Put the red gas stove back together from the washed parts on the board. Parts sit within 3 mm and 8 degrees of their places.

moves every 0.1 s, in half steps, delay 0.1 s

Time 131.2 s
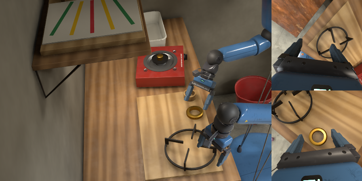C542 R534807559457576451425500566094e632763622 L538789472477597502440484578094e620761500

R492534488498500500500
R495534493
R498528500
R500518500
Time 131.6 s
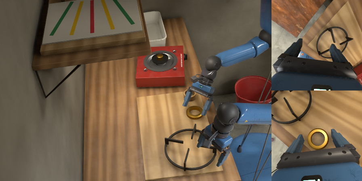C542 R533814557457575450425501566094e629764621 L538789472477597502440484578094e620761500

R500510500
hold
hold
R500500500500500500472
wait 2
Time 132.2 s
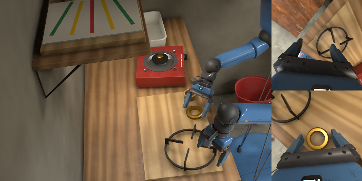C542 R533817557457575450425501566094e629764621 L538789472477597502440484578094e620761500

hold
hold
hold
hold
